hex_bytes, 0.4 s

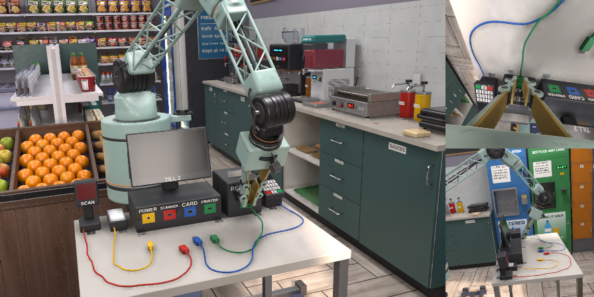R 65 475 1287, -17 86 47, -94 0 -33, 17. Base. Camera 543, -1 24 97, 100 3 0

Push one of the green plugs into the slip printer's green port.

8008008017FB80D7F9D12800800800
